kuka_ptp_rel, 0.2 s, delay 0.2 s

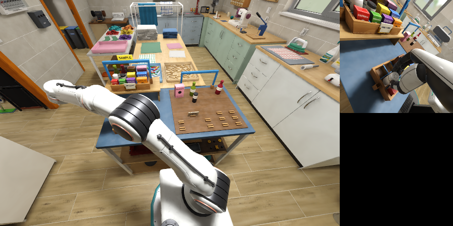R joints -56 40 64 -71 115 82, 518 443 131, 0 -2 -100, 48 -88 2, 28, tips 22 42 176, 34 91 178, 9 91 178, -14 61 80, -31 59 72. Torso joints 484. Base. Camera 18 150 686, 64 -7 -76, -11 -99 0

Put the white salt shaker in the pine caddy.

PTP_REL {A1 -0.01, A2 0.53, A3 0.90, A4 0.91, A5 -1.72, A6 1.68}
GRIP(13.0)
